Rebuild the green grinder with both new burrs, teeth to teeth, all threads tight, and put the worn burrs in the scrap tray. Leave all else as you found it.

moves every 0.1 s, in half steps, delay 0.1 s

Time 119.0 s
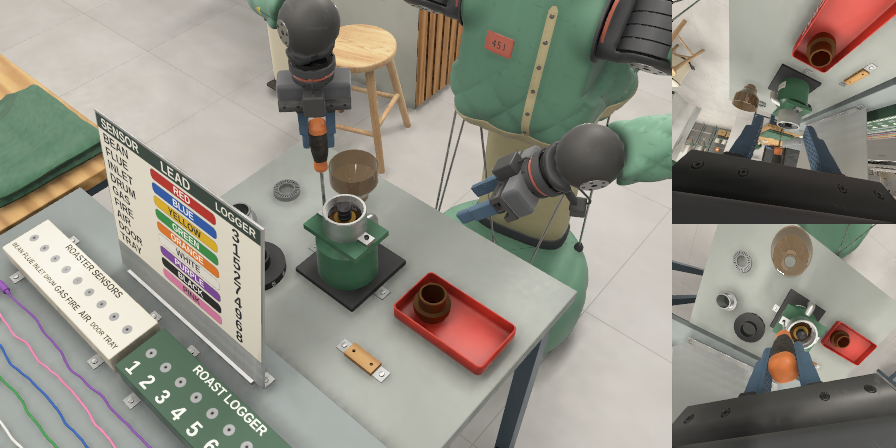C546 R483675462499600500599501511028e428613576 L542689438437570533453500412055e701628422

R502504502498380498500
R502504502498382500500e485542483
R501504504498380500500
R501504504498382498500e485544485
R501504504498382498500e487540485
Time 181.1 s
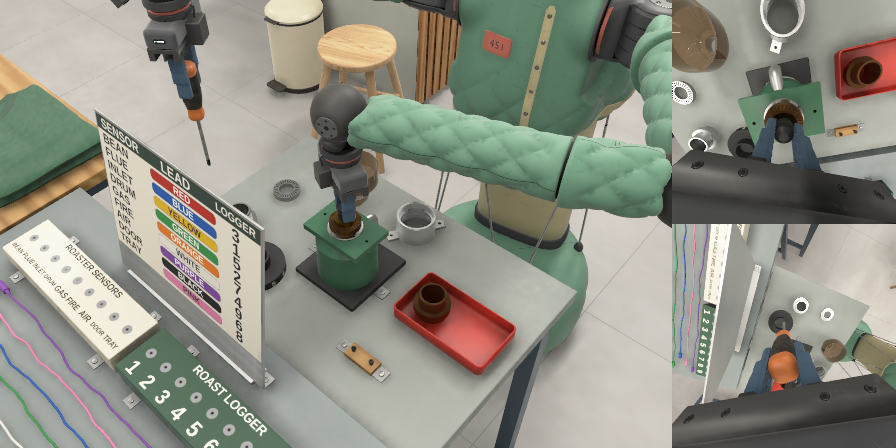C546 R435649467500600499517501599029e418632587 L493708454500600500544500410023e610651407

L502496498500384500500e495482505
L504496499500382500500
L505496497500386500500
L505496497500384500500e493480507
L505496497500384500500
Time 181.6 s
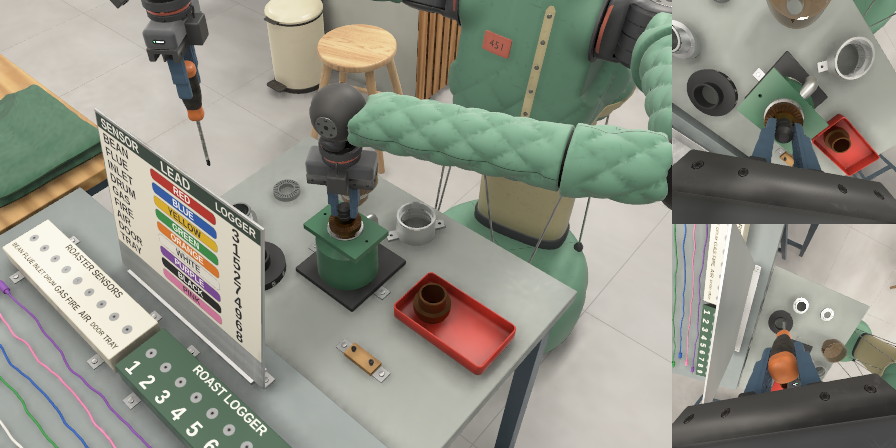C546 R435649467500600499517501599029e418632587 L492708454500600501599500489023e611646408

L505496497498382500500
L507496497498384500500e492478509
L507496497498382500500
L507496497500384500500e492474511
L507496497500384498500
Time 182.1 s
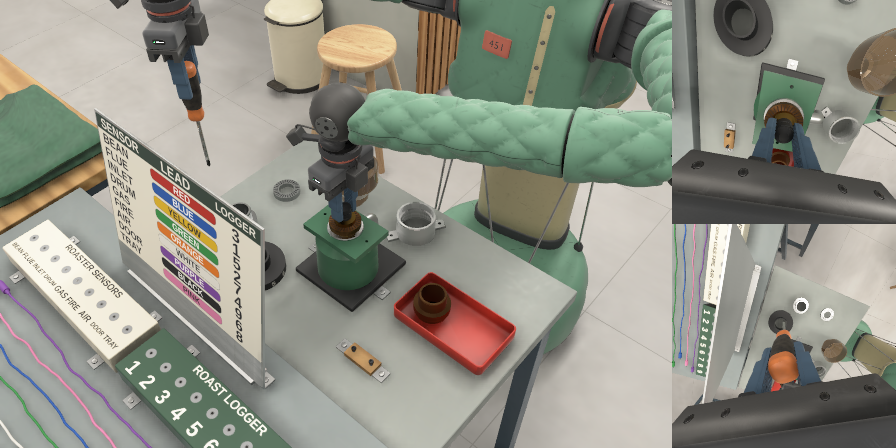C546 R435649467500600499517501599029e418632587 L492708454499600500561500579023e611638410

L509496498500380498500
L508496500500382498500e488474512
L508496500500380498500e487468514
L508496500500380498500e487468516
L508496500500376498500e486468518
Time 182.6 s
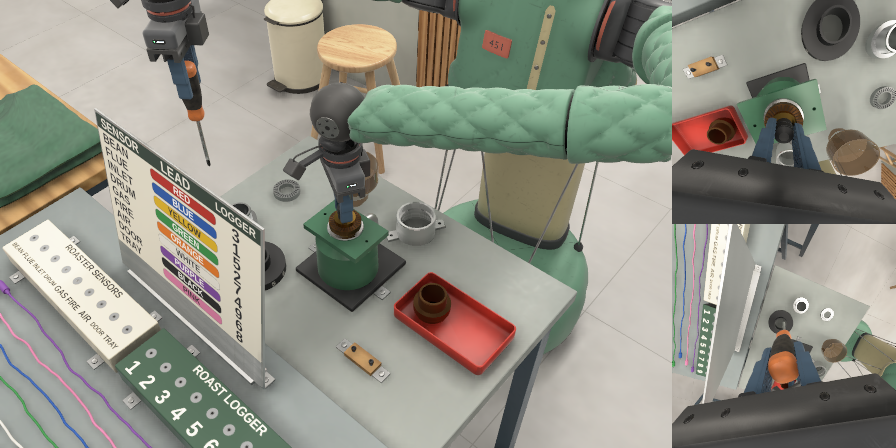C546 R435649467500600499517501599029e418631587 L492708454499600500462500592023e611629413

L508496501500378498500e486468518
L508496501502378498500e484468517
L508496501502378498500e484466519
L508496501502378500500e483464523
L506496501500380500500
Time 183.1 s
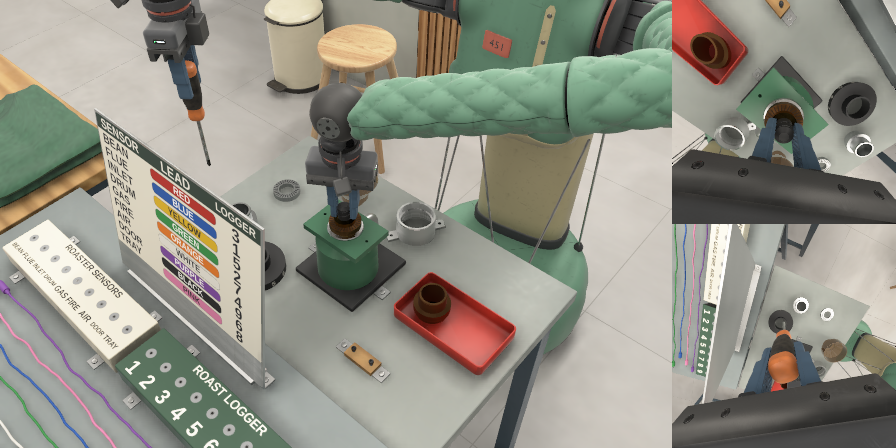C546 R435649467500600499517501599029e418631587 L492708454499600500401499511023e610618418

L506496501500400500500
L506496501500446500500
L506496501500480500500
hold
hold
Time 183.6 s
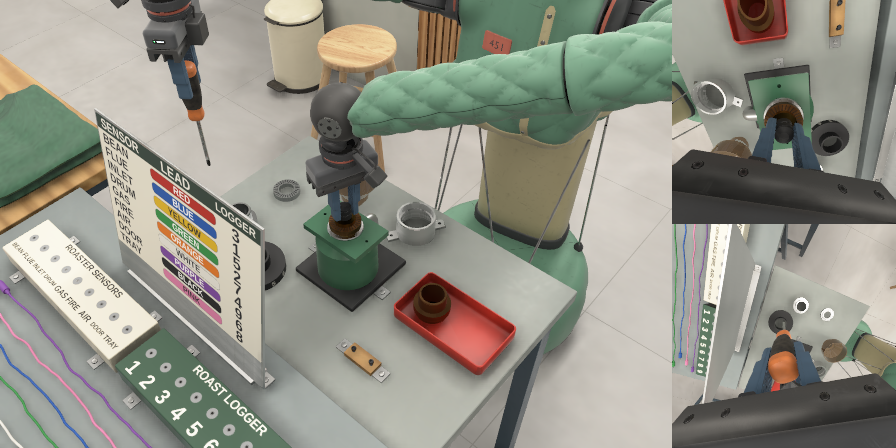C546 R435649467500600499517501599029e418632587 L493708454500600500410499456023e609610423

L504496501500500500511
hold
hold
hold
L504498501500520500500
L504498501500564500500
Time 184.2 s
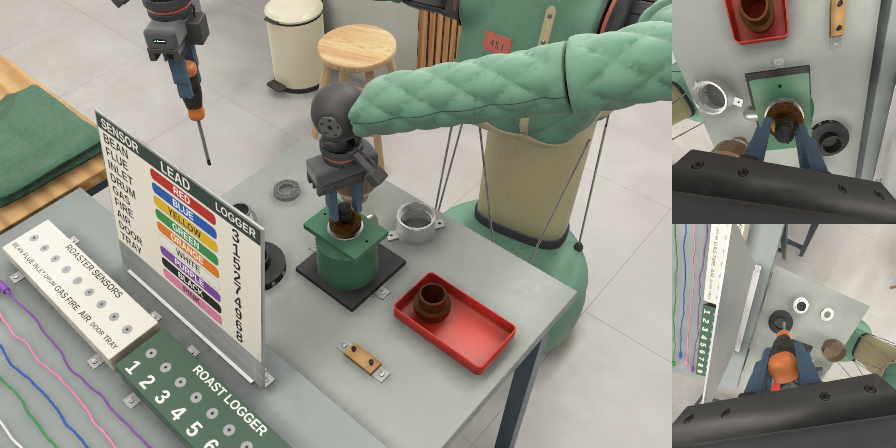C546 R435649467500600499517501599029e418632587 L493708454500600500410499456034e609610423

L502498500500602500500
L502498500500616500500e493558472
L502498502500618500500
L504496503500618500500
L504498501500620500500e494552480
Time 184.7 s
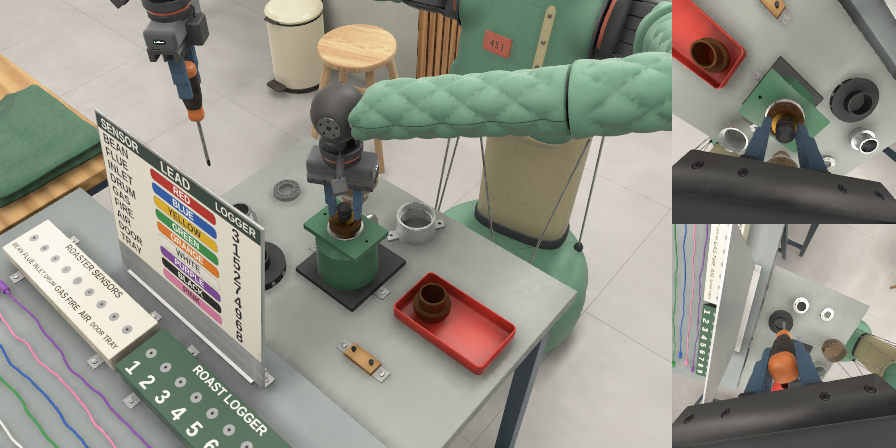C546 R435649467500600499517501599029e418632587 L493708454500600500407500536034e610620417

L502498500500620500500
L502496500500618500500
L504498501500618500500e493546484
L504498501500620500500
L502496500500616502500
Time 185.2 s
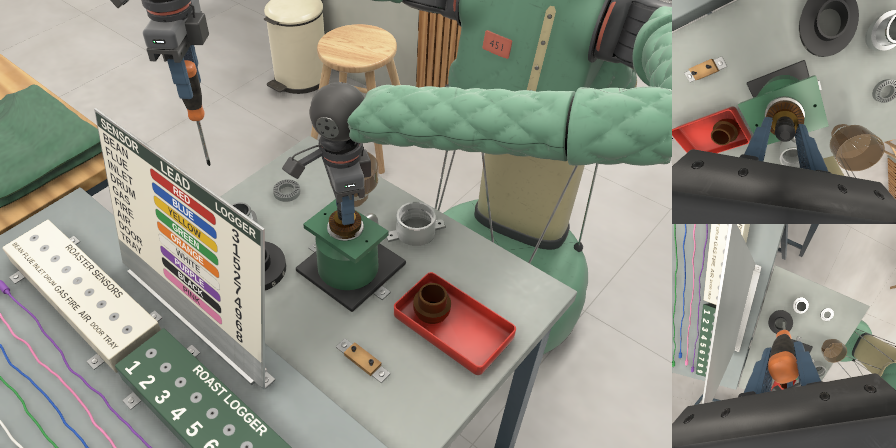C546 R435649467500600499517501599029e418632587 L493708454500600500488500599034e611631413

L502498500500616500500
L502498500500614500500e492538490
L502498502500614500500
L504496501500612500500
L504498501500614500500e491538492
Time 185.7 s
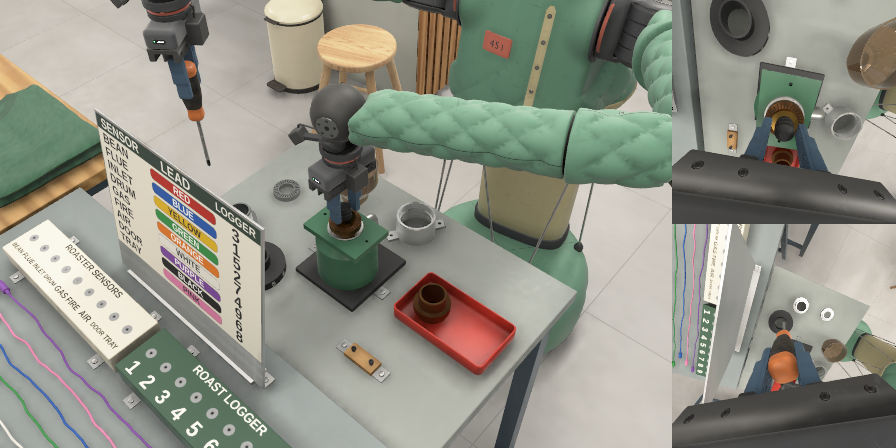C546 R435649467500600499517501599029e418632587 L493708454500600500579500562034e611639410

L502498500500612500500
L502496502500614500500
L502498502500612500500e493530495
L504498501500614500500
L504496501500614500500
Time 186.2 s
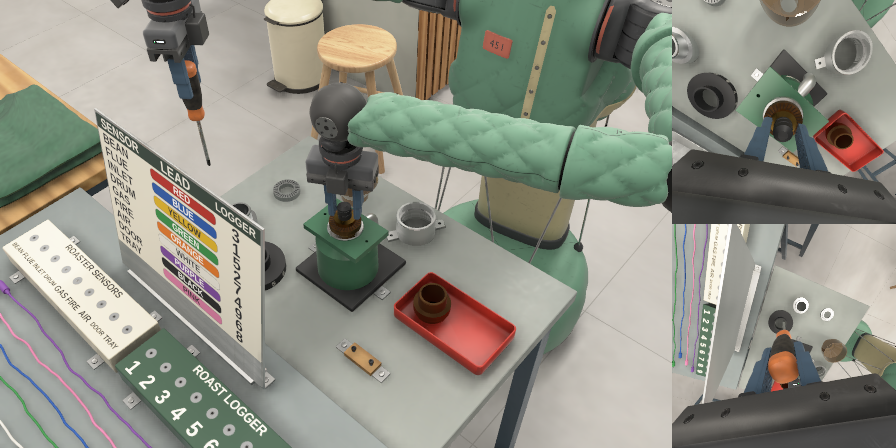C546 R435649467500600499517501599029e418632587 L493708454500600500594500465034e611646408

L504496501500612500500e491530496
L502498500500610500466
L502496500500580500500
L502498500500538500500
hold
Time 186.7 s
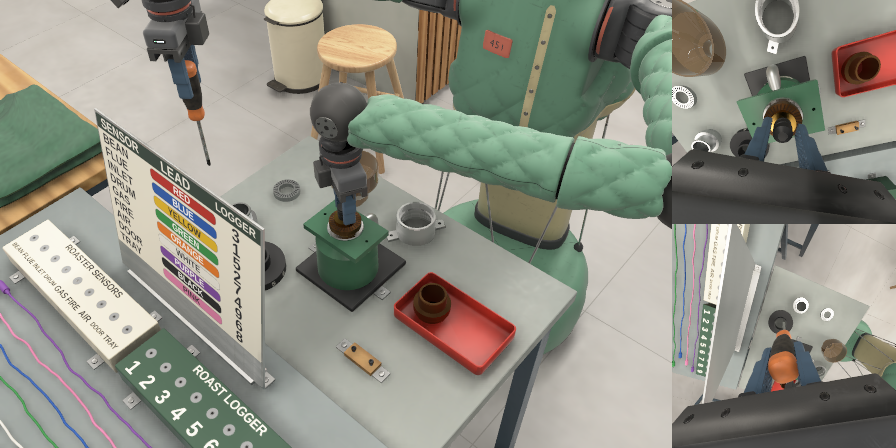C546 R435649467500600499517501599029e418632587 L493708454500600500527500404025e610652407

hold
L502496498500466502500
L502496498500422500500e495490503
L502496498500394500500
L502496498498384500500
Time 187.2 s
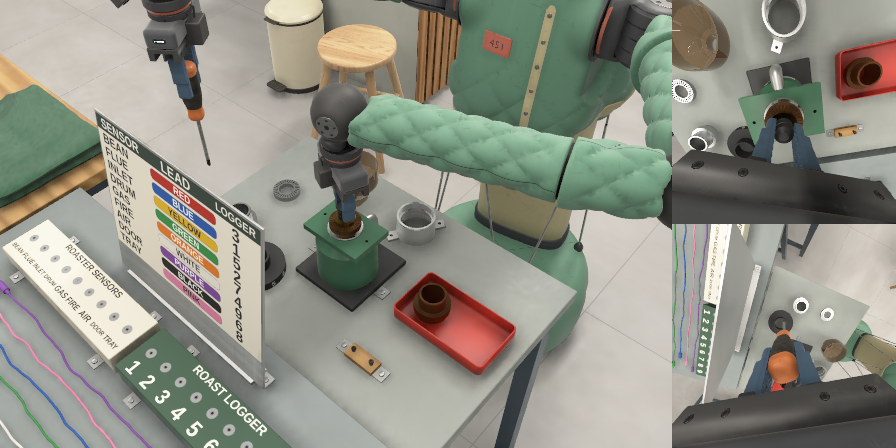C546 R435649467500600499517501599029e418632587 L493708454500600500545500411022e610651407

L505496497498386500500e495482505
L505496497500386500500
L505496497500384500500e495478507
L505496497498382500500
L505496497498382500500
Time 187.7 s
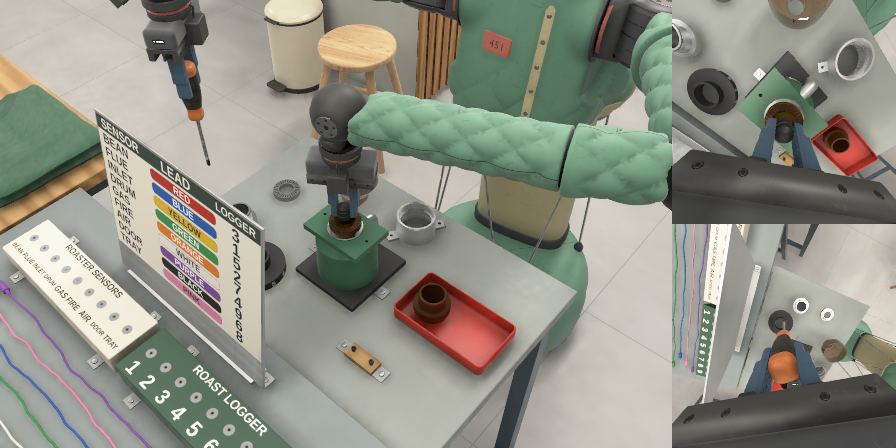C546 R435649467500600499517501599029e418632587 L492708454500600501600500491022e611645409

L507496497500384500500e493480507
L507496497500382500500
L507496497498386498500
L507496497498382498500e490474510
L507496497500382498500
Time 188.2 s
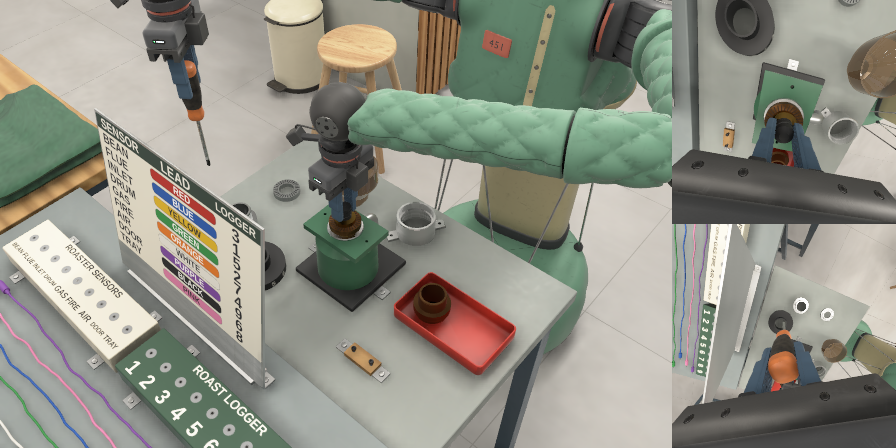C546 R435649467500600499517501599029e418632587 L492708454499600500560500580022e611638410

L509496498500378500500e492470513
L509496498500378498500e491468515
L508496500500376498500e487468516
L508496500500380498500e487470516
L508496500500378498500e487468516
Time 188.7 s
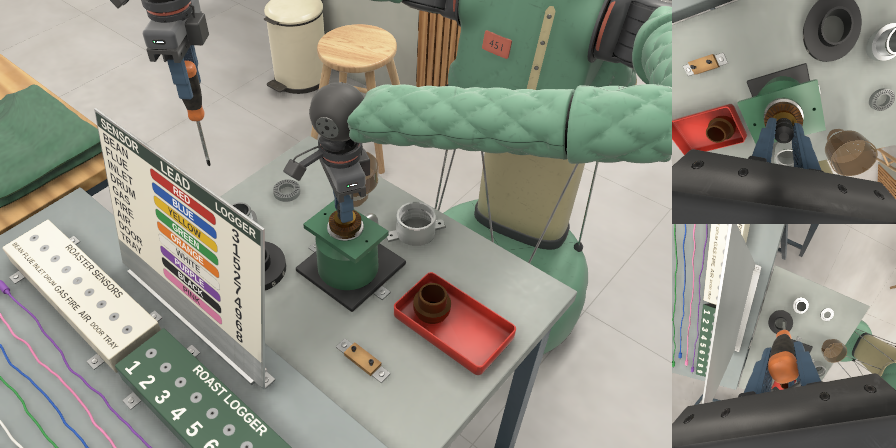C546 R435649467500600499517501599029e418632587 L492708454499600500460500592022e611628414

L508496500500378498500e486468518
L508496501500376498500e484466519
L508496501500380498500e484466521
L506496501500378500500e483464523
L506496501500384500500
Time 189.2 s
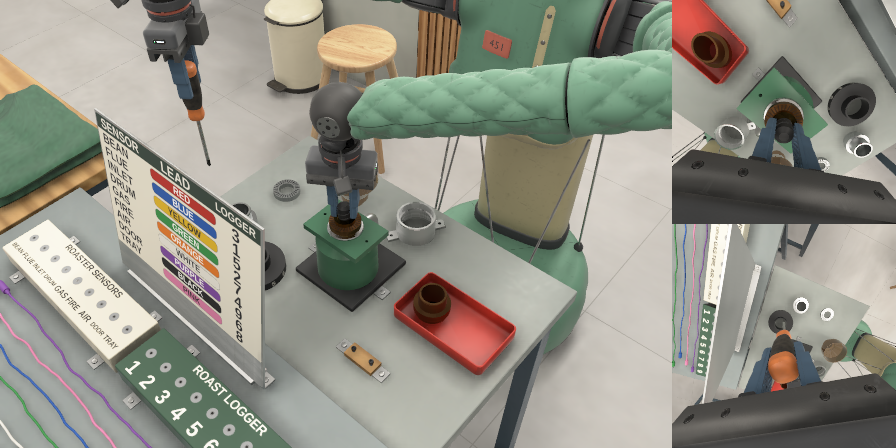C546 R435649467500600499517501599029e418632587 L492708454499600500400499509022e610617419

L506496501500424500500
L506496501500470500500
hold
hold
L506496501500498500511
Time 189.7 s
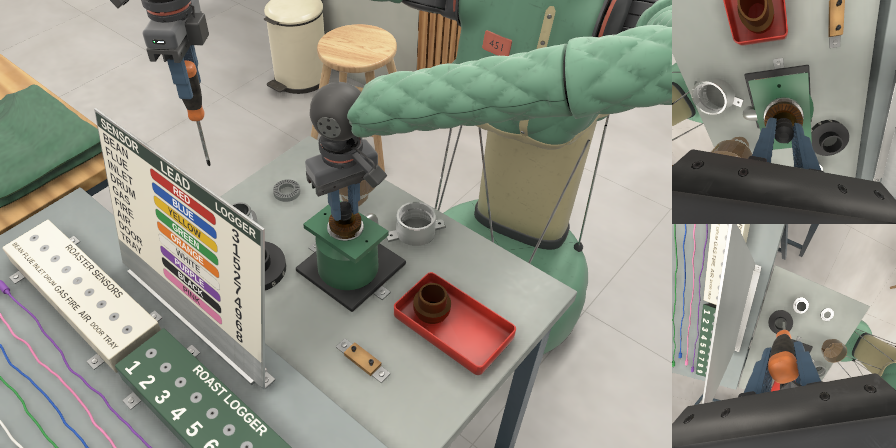C546 R435649467500600499517501599029e418632587 L493708454500600499410500457022e609611422

hold
hold
hold
L502498500500506500500
L502498500500546500500
L502498500500590500500e494548477
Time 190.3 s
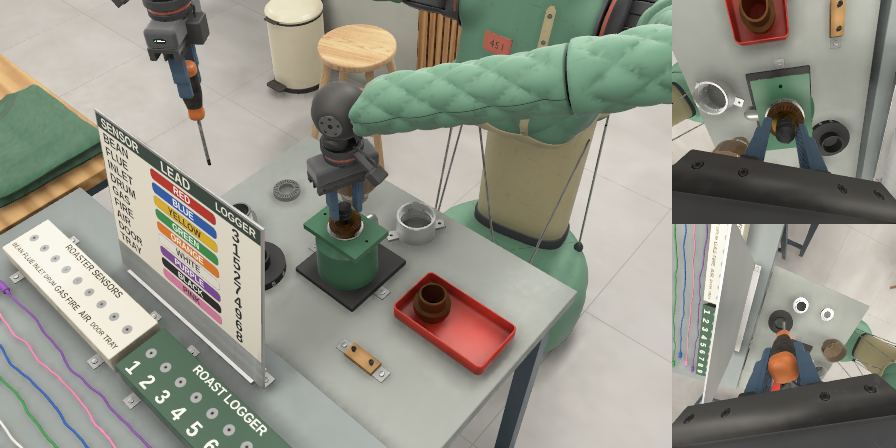C546 R435649467500600499517501599029e418632587 L493707454500600499409500458033e609612422

L502498498500612500500
L502498500500616500500
L502496500500618500500e494554477
L504496501500620500500
L504498503500620500500
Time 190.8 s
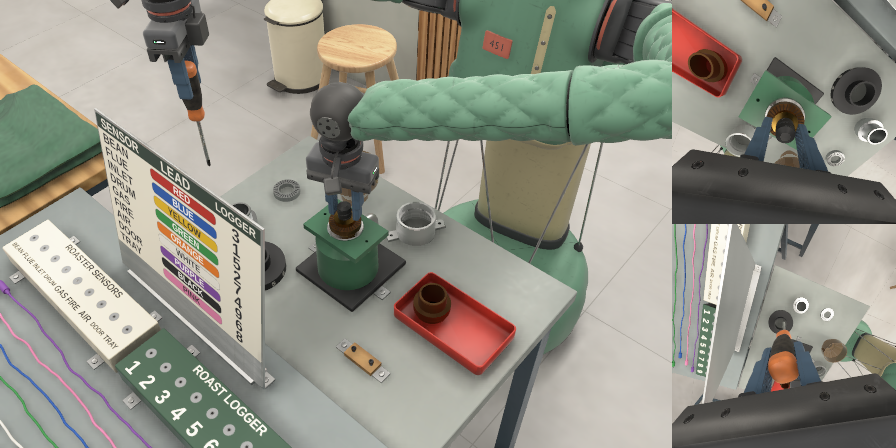C546 R435649467500600499517501599029e418632587 L493708454500600500412500548033e610622416

L504498503500620500500e493548482
L502498500500620500500
L502496500500618500500
L504498501500618500500e494544487
L502498500500616500500
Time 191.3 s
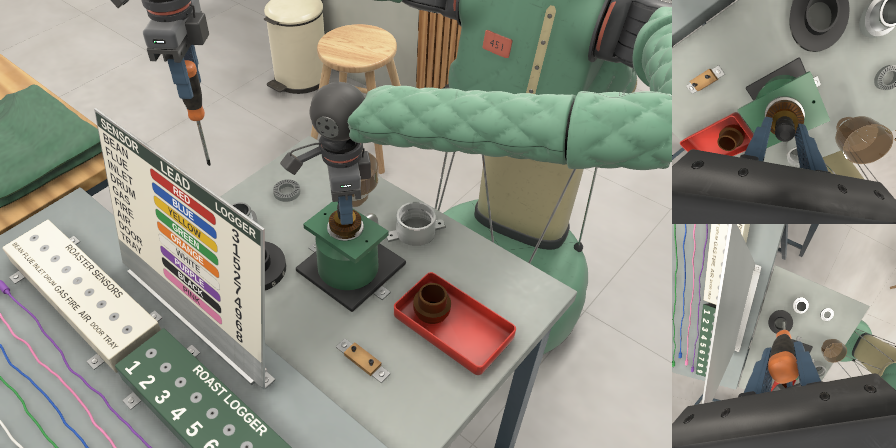C546 R435649467500600499517501599029e418632587 L493707454500600500500500600033e611633412

L502496500500614500500
L502498500500614500500e492540490
L504498501500614500500
L504498503500612500500
L502498502500614500500e489534494
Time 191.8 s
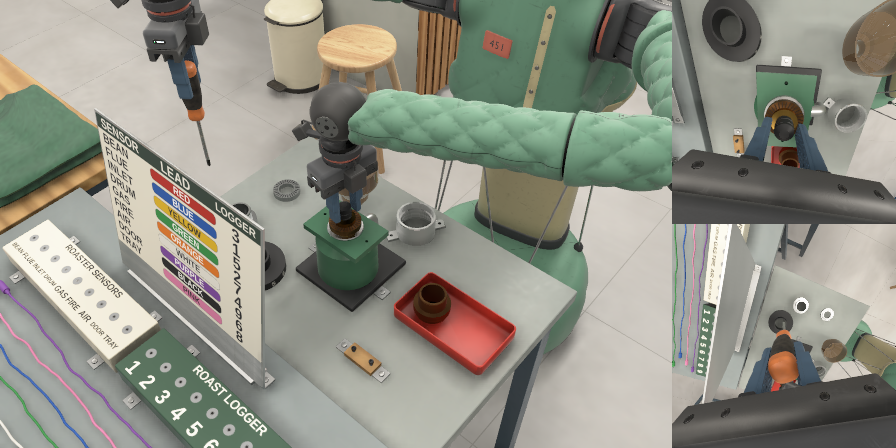C546 R435649467500600499517501599029e418632587 L493707454500600500586500551033e611641410

L502496500500614500500
L502496500500614500500
L504498501500616500500e493534495
L502498500500614500500
L502498500500612500500
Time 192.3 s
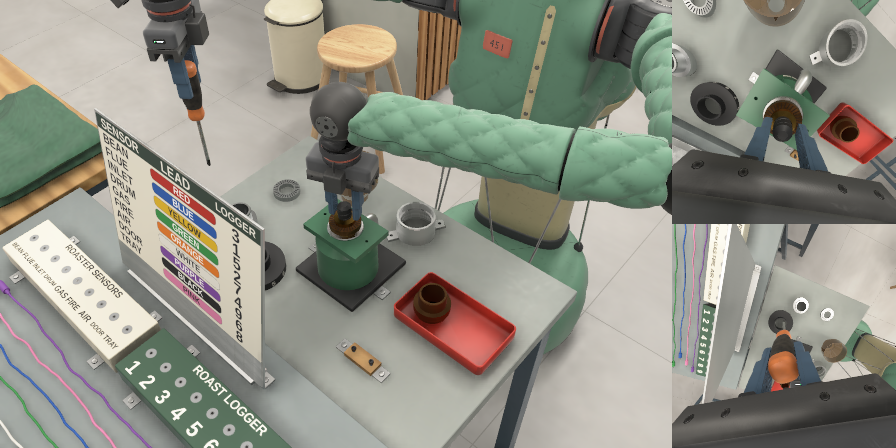C546 R435649467500600499517501599029e418632587 L493707454500600500588500453033e611647408

L504498501500612500500e493526497
L504496501500598500466
L502496502500556500500
L502498502
hold
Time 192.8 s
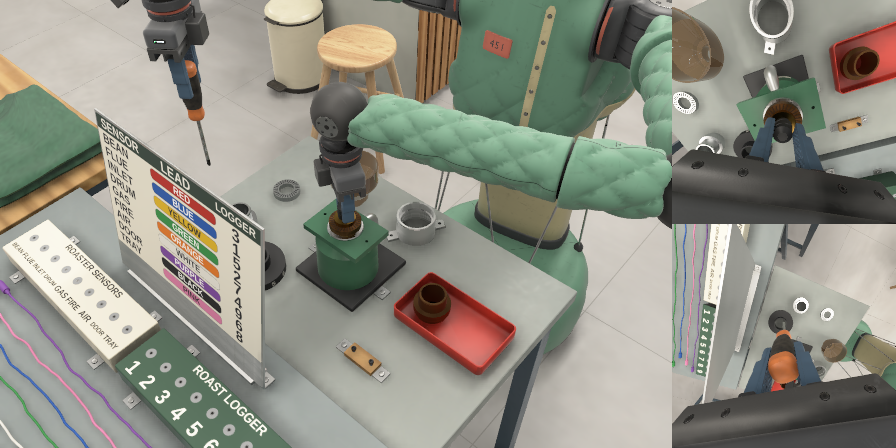C546 R435649467500600499517501599029e418632587 L493707454500600500524500403022e610652407

L502498498500482500500
L502498498500442500500
L502498498500404500500
L502498498500388500500e493486505
L503498496500382500500
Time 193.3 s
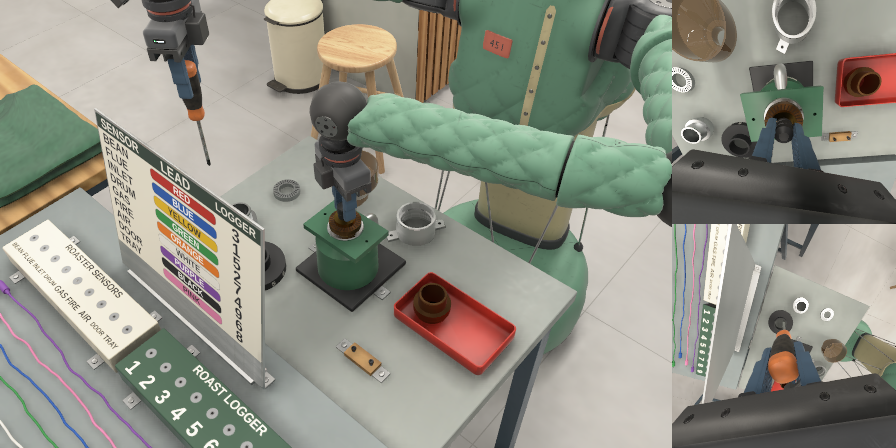C546 R435649467500600499517501599029e418632587 L493707454500600500555500417022e610651407

L505498497500384500500
L505498497500386500500e493480507
L505498497500386500500
L505498497498382500500
L505498497498382500500e493480507
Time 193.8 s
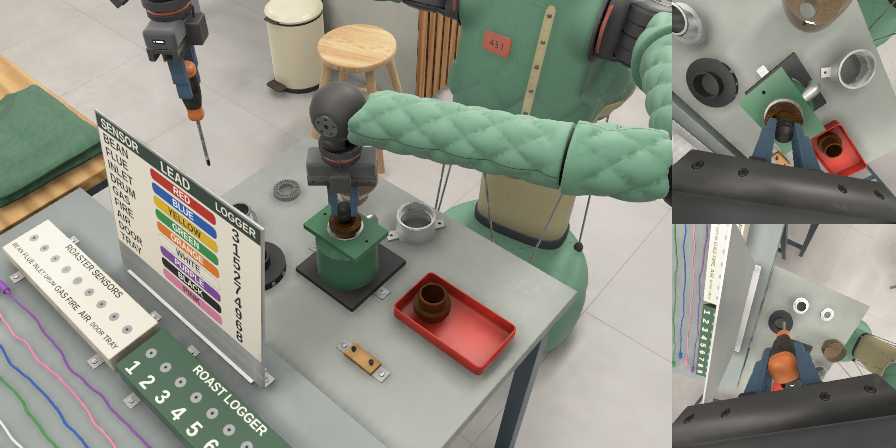C546 R435649467500600499517501599029e418632587 L492707454500600501600500503022e611644409

L507498497500384500500
L507498497500384500500e492476509
L507496497500382498500
L507496497500382498500
L509494498500382498500e492472513
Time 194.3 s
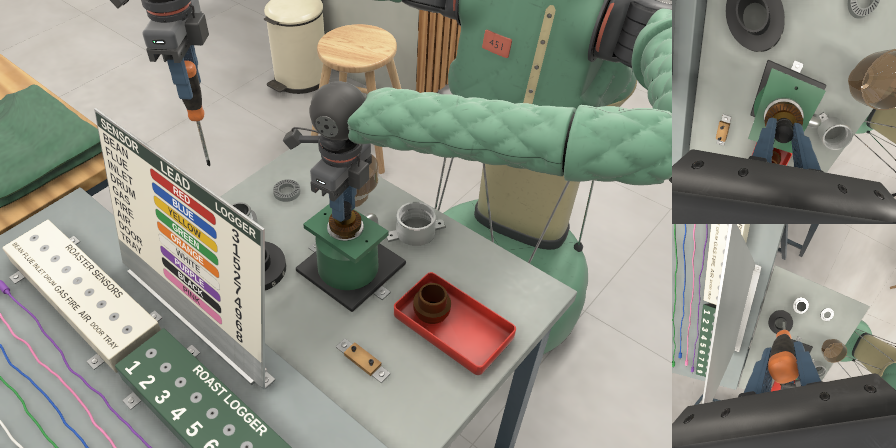C546 R435649467500600499517501599029e418631587 L492707454499600500549500587022e611637411

L509494498500382498500e491468515
L508492500500378498500e489468514
L508492500500378498500e489468514
L508490500500378498500
L508488500500378498500
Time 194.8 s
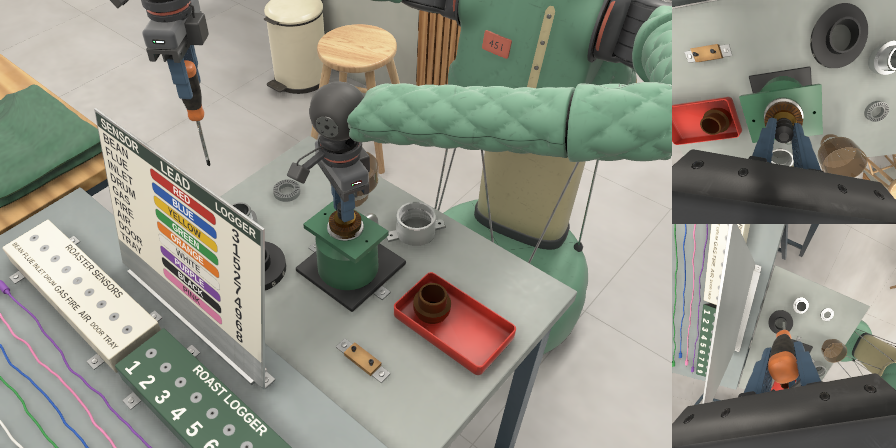C546 R435649467500600499517501599029e418631587 L492707454499600500448499586022e611627414

L508488501500380498500
L508488501500378498500e485458524
L506488501500380500500
L506490501500378500500
L504496501500410498500
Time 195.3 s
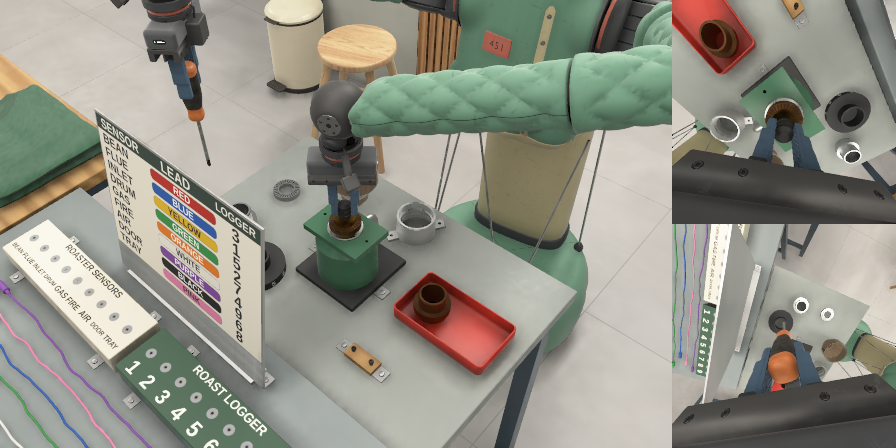C546 R435649467500600499517501599029e418632587 L493706454499600500400499495022e610616420

L504496501500454498500
hold
hold
L504494499
L501480496500504500500
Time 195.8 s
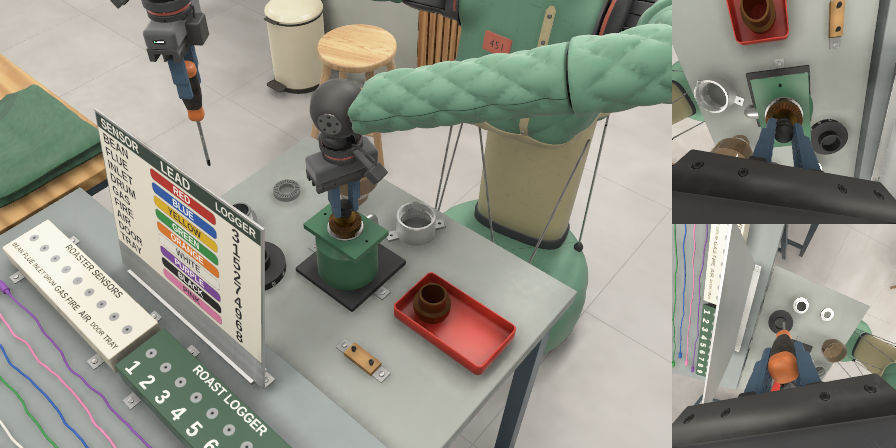C546 R435649467500600499517501599029e418632587 L493706454500600500410500456022e610611422

L497470485500512500500
L485484463500522500500
L473512440500530500500
L464540424500538500500
L461554417500544502500e459572478
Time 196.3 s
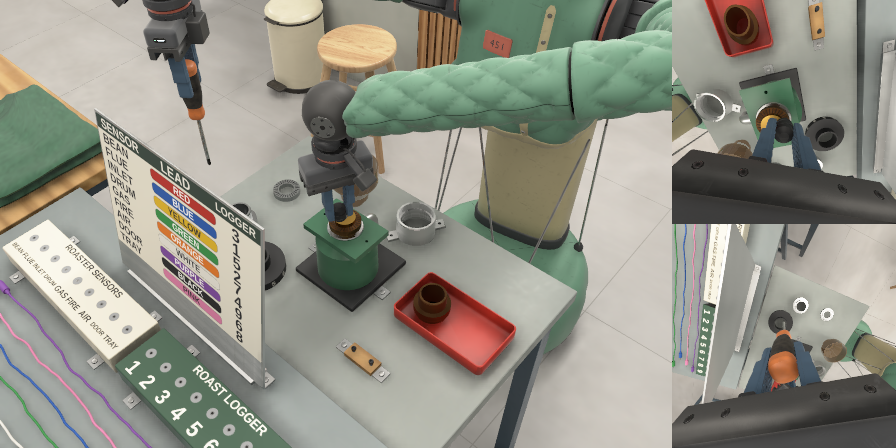C546 R435649467500600499517501599029e418632587 L489704447500600500405500469022e609615420

L463562418498546502500
L464566422498548502500
L470576433498546502500
L475586440500546502500
L483592458500542500500
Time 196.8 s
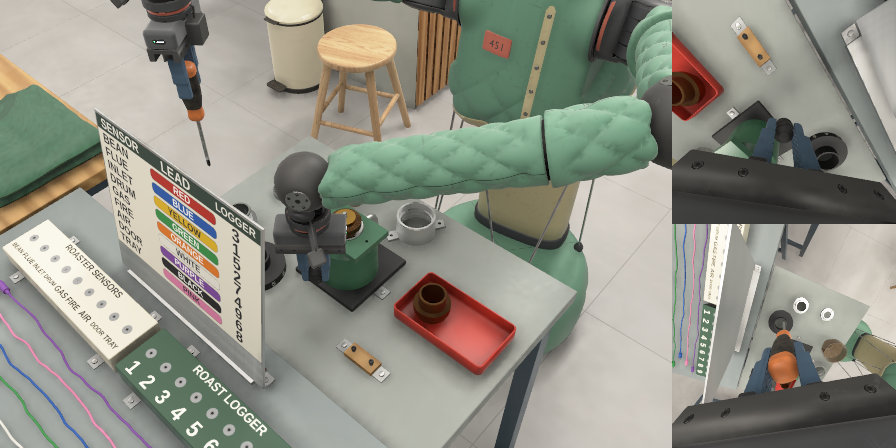C546 R435649467500600499517501599029e418632587 L479721426500600500400500509022e601632415

L490590476498538500500
L498572491498524502500
L500552498
L502530500
L502520500500500500524e481522503
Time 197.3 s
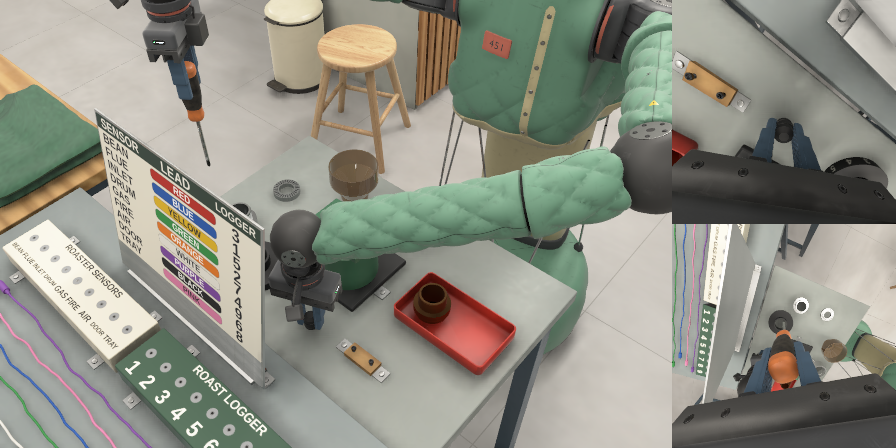C546 R435649467500600499517501599029e418632587 L476742420500600500406500535022e597647413

L502508500
hold
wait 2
L504496501
hold
hold
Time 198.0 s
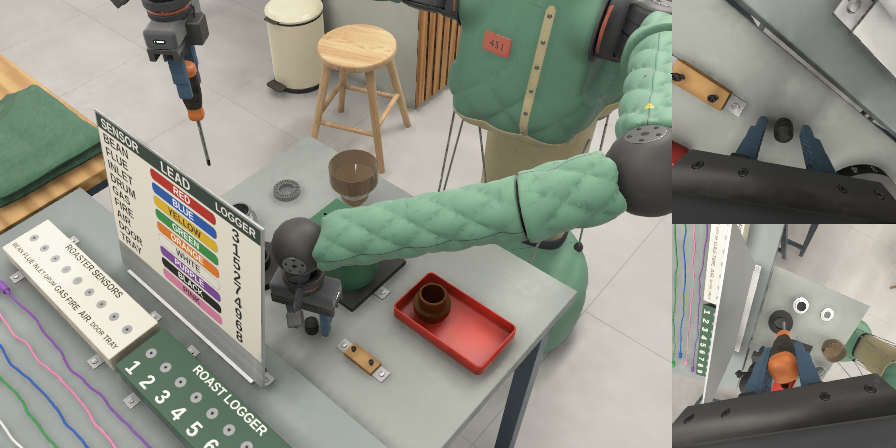C546 R435649467500600499517501599029e418631587 L476745420500600500406500535046e596648413

hold
L502474500
L504448503
L509422516500508502500
L518408532500518500512
L527406550500524500500
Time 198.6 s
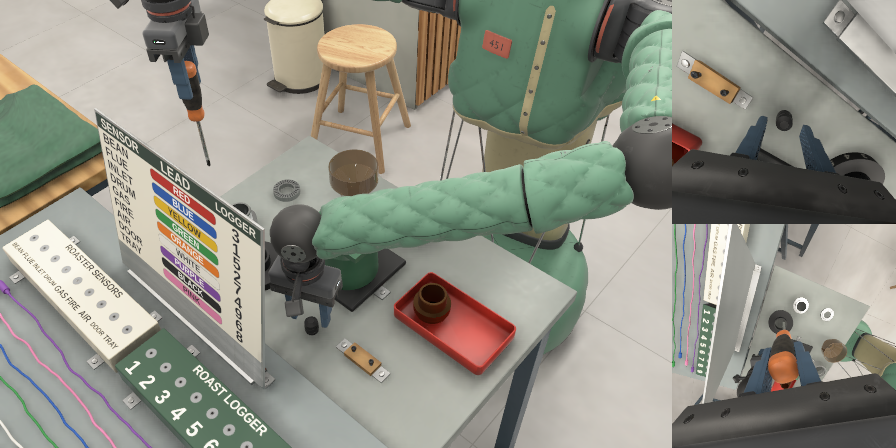C546 R435649467500600499517501599029e418631587 L476736421500600500407500537046e598643413

L532414565500526500500
L537418574500528500500e519460508
L539422575500528500500e519462508
L540420579502526500500e519464508
L540424577502526498500
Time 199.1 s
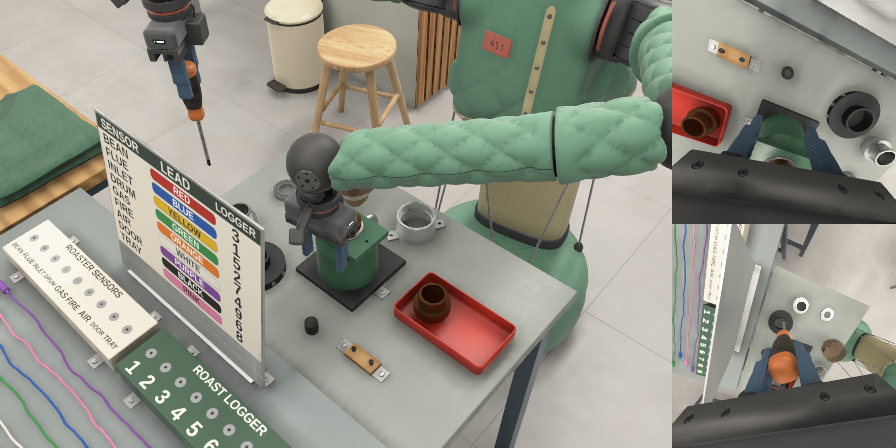C546 R435649467500600499517501599029e418632587 L484715437499600499418500557058e606630415

L538440570500524498500
L532466559500520500500
L521502541500514500500
L511534518
L505546507502502498500
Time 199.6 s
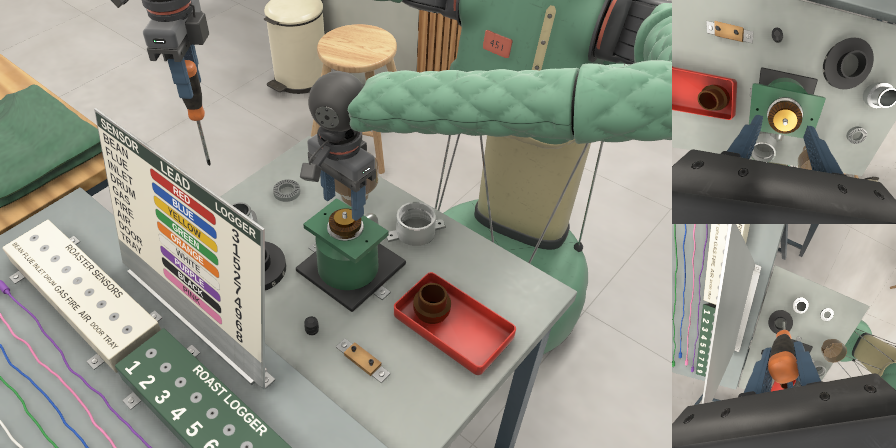C546 R435649467500600499517501599029e418632587 L492703453499600499430500572058e611623416

L504536503
L504518501
L504504501
hold
L502496502500500500460
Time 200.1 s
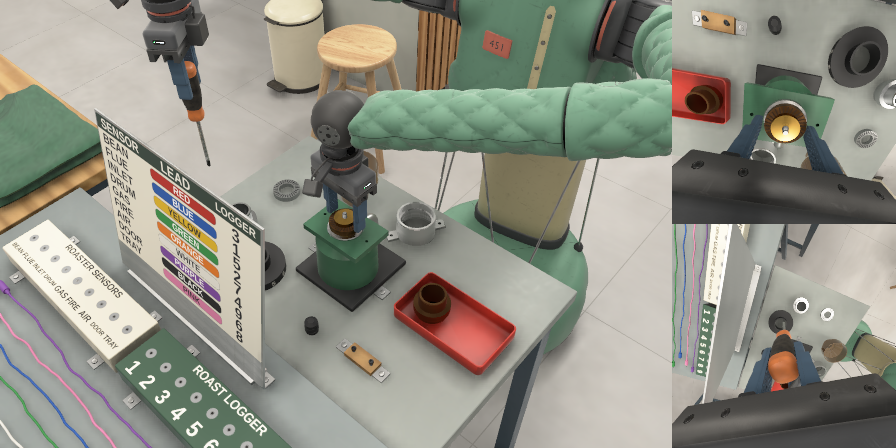C546 R435649467500600499517501599029e418632587 L493711454500600500431500573058e610627414

L502496500500500500460
L502498500500500500460
L502498500500500500460
L502498500500500502490
L502498500500500502490
